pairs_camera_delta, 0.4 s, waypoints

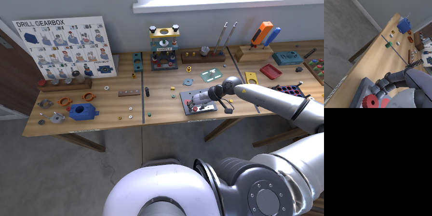R 171 2 638, 1 45 89, -100 -4 4, 34, tips 13 16 104, 20 63 105, 6 62 106, -8 33 55. Base. Head -6 63. Camera 610, 0 -45 -89

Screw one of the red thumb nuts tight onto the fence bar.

position x=-2 y=-1 z=+0 rotation rx=-0.2 ry=-15.1 rz=-28.9 grip=+1 thumb thumb_x=+0 thumb_y=+0 thumb_z=+0 index index_x=+0 index_y=+0 index_z=+0 middle middle_x=+0 middle_y=+0 middle_z=+0 ring ring_x=+0 ring_y=+0 ring_z=+0 | base forward=+0 left=+0 turn_left=+0.0 | head pan=+0.1 tilt=-0.2
